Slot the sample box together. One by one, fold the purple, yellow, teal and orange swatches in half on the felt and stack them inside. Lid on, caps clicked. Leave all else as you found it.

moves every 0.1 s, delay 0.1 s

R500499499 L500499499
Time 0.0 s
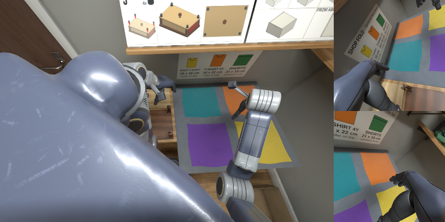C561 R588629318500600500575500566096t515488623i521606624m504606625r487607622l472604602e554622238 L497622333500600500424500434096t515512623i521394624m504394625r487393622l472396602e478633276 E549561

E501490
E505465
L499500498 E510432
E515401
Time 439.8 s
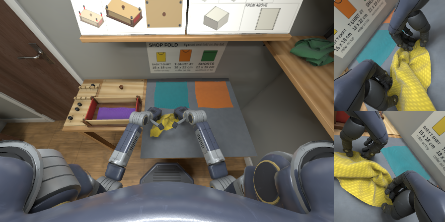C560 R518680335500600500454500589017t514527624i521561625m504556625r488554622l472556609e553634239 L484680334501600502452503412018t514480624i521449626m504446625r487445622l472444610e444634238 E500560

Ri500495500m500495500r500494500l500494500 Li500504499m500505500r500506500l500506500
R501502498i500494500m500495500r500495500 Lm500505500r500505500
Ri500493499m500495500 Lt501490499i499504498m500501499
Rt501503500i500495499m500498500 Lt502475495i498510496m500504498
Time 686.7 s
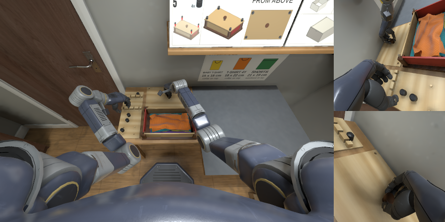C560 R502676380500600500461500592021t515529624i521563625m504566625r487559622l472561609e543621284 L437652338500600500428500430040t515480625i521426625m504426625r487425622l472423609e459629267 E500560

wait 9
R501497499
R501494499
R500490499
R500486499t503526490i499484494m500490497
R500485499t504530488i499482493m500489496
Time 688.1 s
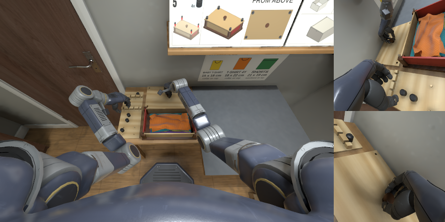C560 R502674379501600500461500592020t515529624i521563625m504566625r487559622l472561609e543621284 L437652338500600500428500430040t515480625i521426625m504426625r487425622l472423609e459629267 E500560

R500484499t504533486i499481493m500488496
R500485499t504532486
R500486499t504533486i499479492m501486495r500499500l500498500
R500486499t504532486
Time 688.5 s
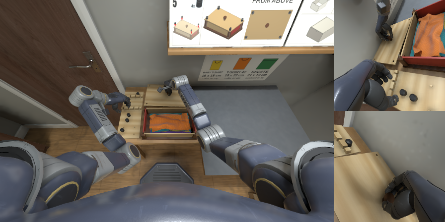C560 R502668379501600500461500592019t515531623i521563625m503567626r487558622l472561609e543621284 L437652338500600500428500430040t515480625i521426625m504426625r487425622l472423609e459629267 E500560

R500486499
R500486499
R501486499
R501485499
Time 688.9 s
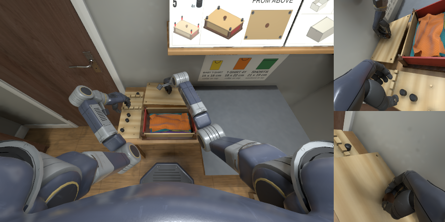C560 R502663379501600500461500592019t515531624i521563625m503566626r487558622l472559609e543621285 L437652338500600500428500430040t515480625i521426625m504426625r487425622l472423609e459629267 E500560

R500485499
R500486499
R500486499
R500486499
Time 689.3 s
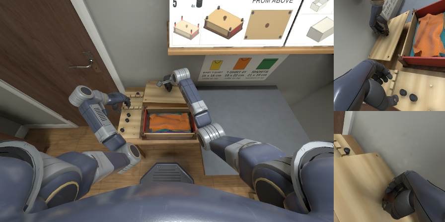C560 R502657379501600500461500592019t515531624i521563625m503566626r487558622l472559609e543620285 L437652338500600500428500430040t515480625i521426625m504426625r487425622l472423609e459629267 E500560

R500486499
R500486499
R501486499
R501486499t503532486m502485494
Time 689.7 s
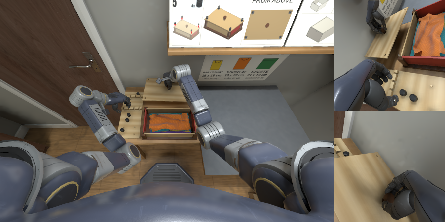C560 R502651379501600500461500592019t515531624i521563625m503566626r487558622l472559609e543619286 L437652338500600500428500430040t515480625i521426625m504426625r487425622l472423609e459629267 E500560

R500487499
R500489499
R500491499
hold
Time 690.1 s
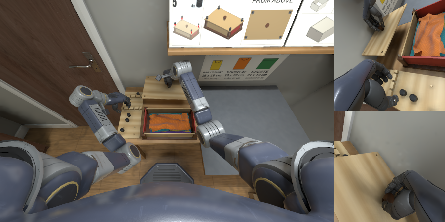C560 R502647380500600500461500592019t515530624i521563625m503566626r487558622l472559609e543618288 L437652338500600500428500430040t515480625i521426625m504426625r487425622l472423609e459629267 E500560

hold
hold
R501498495
R501498491
